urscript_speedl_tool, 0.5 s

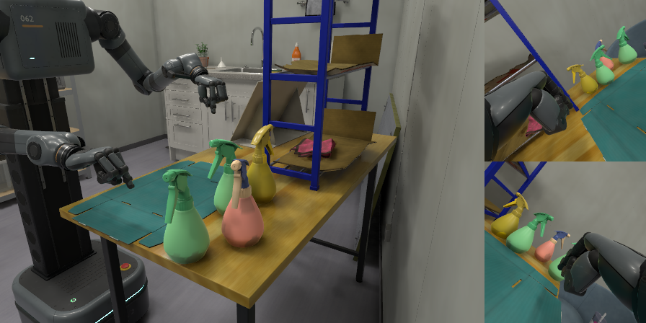R -269 309 716, 64 73 -25, 68 -69 -27, 0, tips 23 44 81, 24 48 124, 6 44 75, -13 40 67. L -93 214 1109, 20 92 -35, -66 39 64, 0, tips 23 -44 81, 23 -47 124, 6 -44 75, -13 -40 67. Base. Camera 413, 0 34 94, 100 1 0

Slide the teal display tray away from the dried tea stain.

speedl(in_tool([0.001, -0.066, 0.071, 0.00, -0.01, 0.01]), a=5) # right
rq_move(255) # right
set_thumb([0.000, 0.000, 0.000]) # right
set_index([0.000, 0.000, 0.000]) # right
set_middle([0.000, 0.000, 0.000]) # right
set_ring([0.000, 0.000, 0.000]) # right
speedl(in_tool([0.043, -0.029, 0.220, 0.47, -0.11, 0.03]), a=5) # left
rq_move(255) # left
set_thumb([0.000, 0.000, 0.000]) # left
set_index([0.000, 0.000, 0.000]) # left
set_middle([0.000, 0.000, 0.000]) # left
set_ring([0.000, 0.000, 0.000]) # left
set_base([0.000, 0.000, 0.000])
